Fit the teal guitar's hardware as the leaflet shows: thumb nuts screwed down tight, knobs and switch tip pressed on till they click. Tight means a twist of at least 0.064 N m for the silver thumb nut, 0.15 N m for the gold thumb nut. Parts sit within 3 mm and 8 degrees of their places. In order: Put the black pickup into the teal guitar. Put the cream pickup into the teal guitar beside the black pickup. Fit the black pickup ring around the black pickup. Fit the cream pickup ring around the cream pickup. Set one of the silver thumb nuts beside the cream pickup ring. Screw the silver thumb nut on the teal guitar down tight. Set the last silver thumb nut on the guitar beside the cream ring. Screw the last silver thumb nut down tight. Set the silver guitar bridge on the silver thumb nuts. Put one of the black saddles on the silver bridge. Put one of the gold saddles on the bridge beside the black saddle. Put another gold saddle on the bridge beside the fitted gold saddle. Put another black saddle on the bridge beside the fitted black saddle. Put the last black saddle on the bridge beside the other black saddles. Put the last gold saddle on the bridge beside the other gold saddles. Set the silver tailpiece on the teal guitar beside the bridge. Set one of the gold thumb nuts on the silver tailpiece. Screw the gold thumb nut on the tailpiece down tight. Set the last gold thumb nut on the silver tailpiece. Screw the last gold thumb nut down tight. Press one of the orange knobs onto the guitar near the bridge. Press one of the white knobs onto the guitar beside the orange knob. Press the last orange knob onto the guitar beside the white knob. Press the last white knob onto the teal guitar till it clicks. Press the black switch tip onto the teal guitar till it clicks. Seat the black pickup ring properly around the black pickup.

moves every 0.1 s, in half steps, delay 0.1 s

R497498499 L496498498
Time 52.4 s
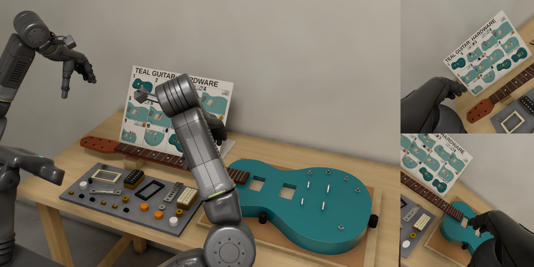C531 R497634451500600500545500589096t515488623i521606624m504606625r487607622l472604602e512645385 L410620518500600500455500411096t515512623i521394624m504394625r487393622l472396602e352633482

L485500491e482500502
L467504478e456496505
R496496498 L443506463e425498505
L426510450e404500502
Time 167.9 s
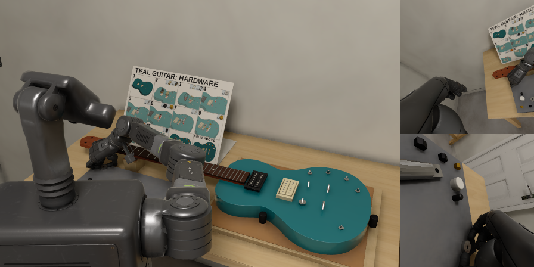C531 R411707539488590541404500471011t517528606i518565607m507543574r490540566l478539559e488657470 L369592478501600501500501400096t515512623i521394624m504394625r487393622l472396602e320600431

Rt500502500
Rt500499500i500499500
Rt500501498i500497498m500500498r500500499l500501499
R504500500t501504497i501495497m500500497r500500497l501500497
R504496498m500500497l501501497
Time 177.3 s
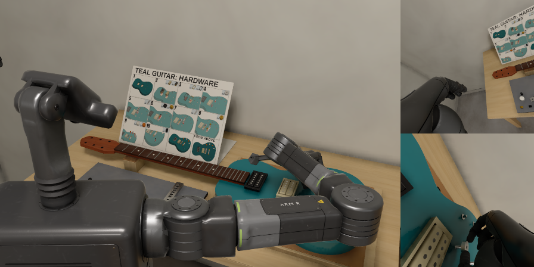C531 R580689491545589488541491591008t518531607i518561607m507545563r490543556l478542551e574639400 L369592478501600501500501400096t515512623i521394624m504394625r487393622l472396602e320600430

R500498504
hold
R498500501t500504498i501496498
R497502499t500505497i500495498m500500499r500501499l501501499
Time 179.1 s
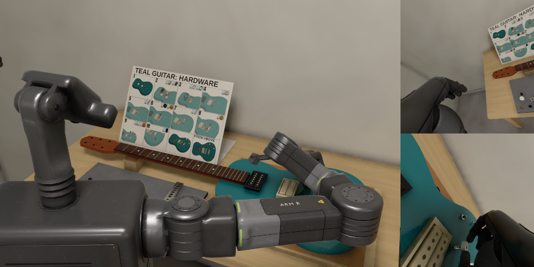C531 R580689491545589488541491591007t517531607i518561607m507544566r490541559l478540554e574639400 L369592478501600501500501400096t515512623i521394624m504394625r487393622l472396602e320600430

R498490501m500500501
Ri501496498
hold
hold
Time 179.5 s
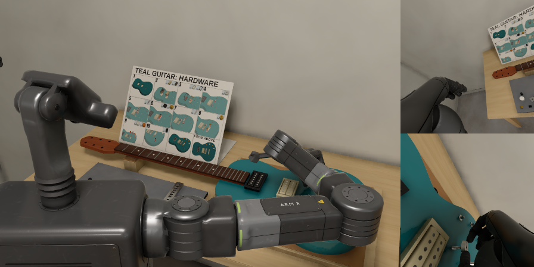C531 R580688491545589488541491591007t517531607i518561608m507544567r490541559l478540554e574638400 L369592478501600501500501400096t515512623i521394624m504394625r487393622l472396602e320600430

R497498499496500495500
R497498499493500490500
R496498500491500487500
R496500500490500489500
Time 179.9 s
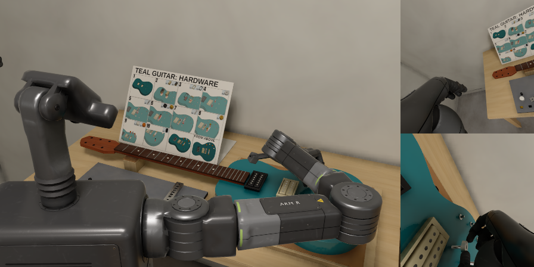C531 R580688491549586486541492591007t517531607i518561608m507544567r490541559l478540554e574639401 L369592478501600501500501400096t515512623i521394624m504394625r487393622l472396602e320600430

R497500499494500492500
R499502498
R497506499
R497508499
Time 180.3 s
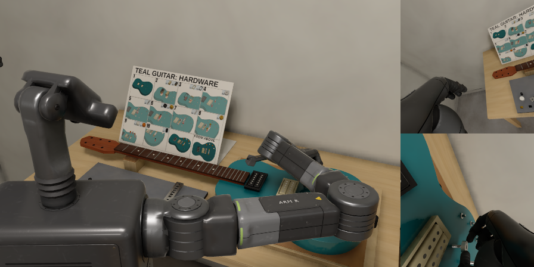C531 R580688491552583483540494591007t517531607i518561608m507544567r490541559l478540554e574639404 L369592478501600501500501400096t515512623i521394624m504394625r487393622l472396602e320600430

hold
hold
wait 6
R500498500
R501500502
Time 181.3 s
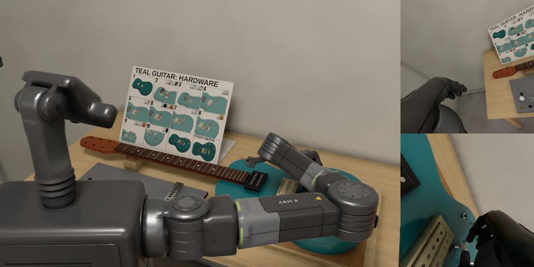C531 R580689491552583483540494591007t517531607i518561608m507544567r490541559l478540554e574639404 L369592478501600501500501400096t515512623i521394624m504394625r487393622l472396602e320600430

R498500501
R496500500
Ri500497499
R496498497
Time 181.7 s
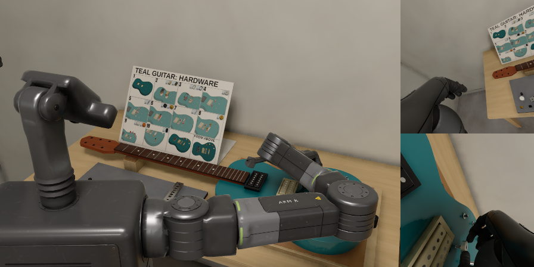C531 R580690491552583483540494591007t517530607i518561607m507544567r490541559l478540554e573640404 L369592478501600501500501400096t515512623i521394624m504394625r487393622l472396602e320600430

R497496495
R499496494
R502498495
R503498496t500502499i501495498
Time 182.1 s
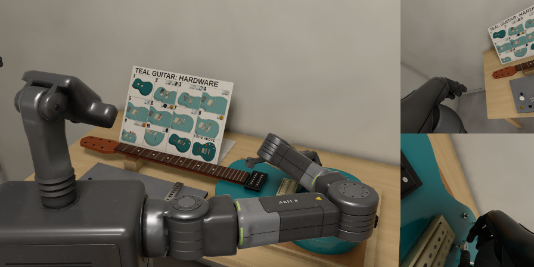C531 R580690491552583483540494591007t517531607i518561608m507544567r490541559l478540554e574639404 L369592478501600501500501400096t515512623i521394624m504394625r487393622l472396602e320600430

R504498498t500503498m500500499r500501499l500501499
R504498500i501494497m500500498r500501498l500501498
R504498503t500504498m500500497
R502498504t500505498i501493497r500501498
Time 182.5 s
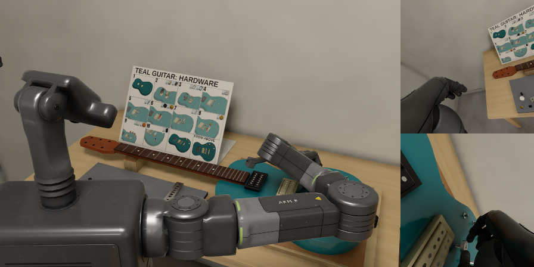C531 R580690491552583483540494591007t518531607i518561608m507544566r490542558l478541553e574639404 L369592478501600501500501400096t515512623i521394624m504394625r487393622l472396602e320600430

R500496500m500501498l500501499
R499496498t500506497
Rt500505497i501495497r500500499
Rt500503498i501496498l501500500
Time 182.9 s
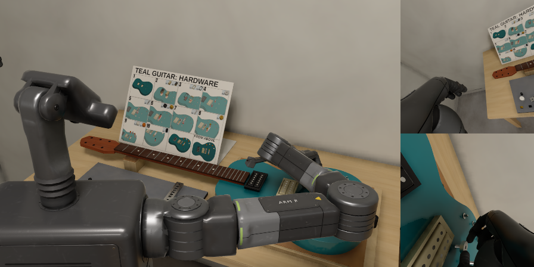C531 R580690491552583483540494591007t518530607i518561608m507545563r490543557l478542551e573639404 L369592478501600501500501400096t515512623i521394624m504394625r487393622l472396602e320600430

R499496498t499502498i500497498m500499501r500499501l501499501
Rm500499502r500499502l501499502
Rm500499503
R499494498r500500502
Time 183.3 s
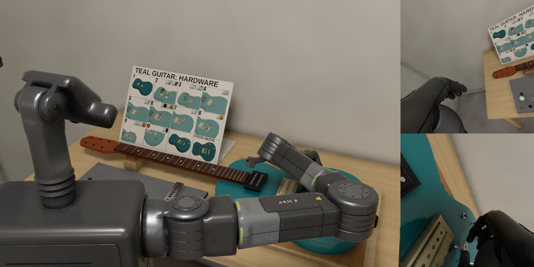C531 R580689491552583483540494591007t518531607i518561608m507544564r490542557l478541552e574639404 L369592478501600501500501400096t515512623i521394624m504394625r487393622l472396602e320600430

R499490498
R497488499
R498488501
R498490501
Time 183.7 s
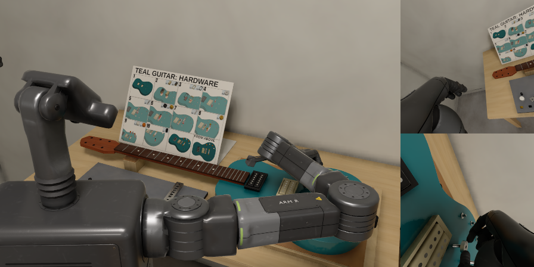C531 R580688491552583483540494591007t517531607i518561608m507544566r490542559l479541553e574639403 L369592478501600501500501400096t515512623i521394624m504394625r487393622l472396602e320600430

hold
hold
hold
R497500499494500501500
R497500499488500503500
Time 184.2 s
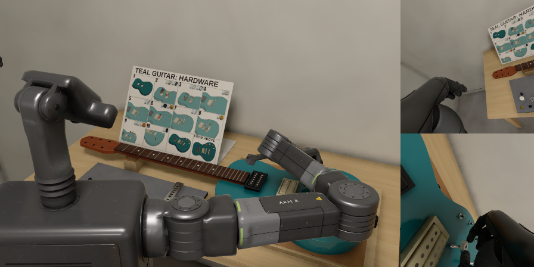C531 R580687491552583483540494591007t517531607i518561608m507544566r490542559l479541553e574639404 L369592478501600501500501400096t515512623i521394624m504394625r487393622l472396602e320600430

R498502501490500503500
R500504500
R499506498
R497506499
